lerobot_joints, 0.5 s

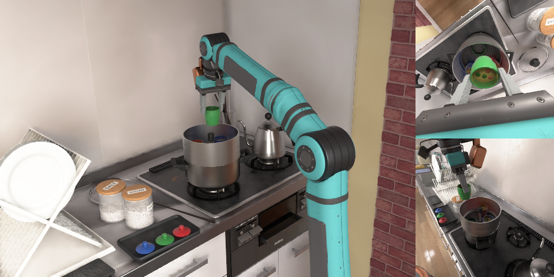R joints 33 1 74 0 94 4, 575 -336 1202, 16 -11 -98, 61 79 1, 56. Camera -153 1051 1711, 44 -82 -37, -89 -46 -5
{"j1.pos": 33.1, "j2.pos": 0.7, "j3.pos": 73.8, "j4.pos": -0.2, "j5.pos": 94.4, "j6.pos": 4.3, "grip.pos": 51}

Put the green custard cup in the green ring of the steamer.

{"j1.pos": 34.5, "j2.pos": -0.2, "j3.pos": 79.7, "j4.pos": -0.9, "j5.pos": 89.0, "j6.pos": 5.0, "grip.pos": 40}
